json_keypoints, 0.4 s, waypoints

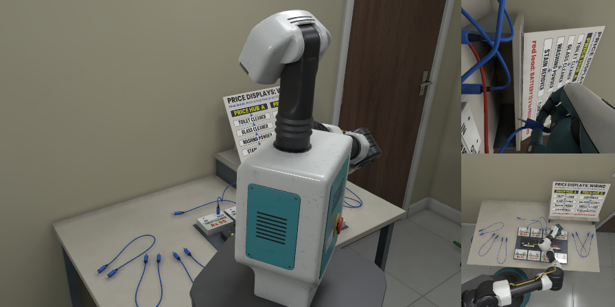R 226 -756 128, -16 -87 -46, 86 -35 37, 1, tips 18 35 106, 19 56 108, 7 45 62, -10 43 56, -22 42 51. Base. Camera -216 695 899, 38 -82 -42, -90 -43 2
{"arm": {"points": [245.6, -650.9, 182.5, 217.3, -752.2, 123.7, 234.9, -759.4, 131.3], "thumb": [18.2, 35.1, 105.8], "index": [18.6, 56.0, 107.7], "middle": [6.7, 45.2, 62.1], "ring": [-10.0, 42.9, 55.7], "little": [-21.8, 41.9, 50.8]}, "base": [0.0, 0.0, 0.000]}

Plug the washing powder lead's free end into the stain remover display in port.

{"arm": {"points": [271.2, -659.9, 155.7, 228.2, -755.9, 97.0, 246.6, -763.3, 99.0], "thumb": [20.2, 50.1, 97.8], "index": [22.1, 41.9, 98.7], "middle": [6.7, 45.2, 62.0], "ring": [-10.2, 43.2, 55.5], "little": [-21.4, 41.9, 50.8]}}
